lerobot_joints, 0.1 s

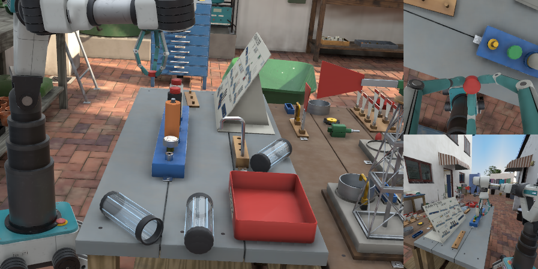R joints 103 44 -86 117 -82 95 18, 413 -95 155, 1 1 -100, -55 -84 -1, 26, tips 0 -17 199, 18 11 199, -17 11 199. Torso joints 284. Base. Camera -129 -1680 574, 40 85 -36, 91 -40 6
{"j1.pos": 102.5, "j2.pos": 43.6, "j3.pos": -86.4, "j4.pos": 117.5, "j5.pos": -81.7, "j6.pos": 94.6, "j7.pos": 17.7, "grip.pos": 15, "thumb_x.pos": 0.0, "thumb_y.pos": -17.4, "thumb_z.pos": 198.8, "index_x.pos": 18.0, "index_y.pos": 10.6, "index_z.pos": 198.9, "middle_x.pos": -16.7, "middle_y.pos": 11.1, "middle_z.pos": 199.1, "t1.pos": 283.8, "forward.pos": 0.0, "left.pos": 0.0, "turn_left.pos": 0.0}

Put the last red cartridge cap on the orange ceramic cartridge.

{"j1.pos": 103.5, "j2.pos": 55.2, "j3.pos": -84.4, "j4.pos": 121.1, "j5.pos": -79.8, "j6.pos": 98.0, "j7.pos": 10.1, "grip.pos": 6, "thumb_x.pos": 0.0, "thumb_y.pos": -5.8, "thumb_z.pos": 195.4, "index_x.pos": 0.5, "index_y.pos": 0.8, "index_z.pos": 192.6, "middle_x.pos": 1.4, "middle_y.pos": 1.3, "middle_z.pos": 192.2, "t1.pos": 283.8, "forward.pos": 0.0, "left.pos": 0.1, "turn_left.pos": 0.0}
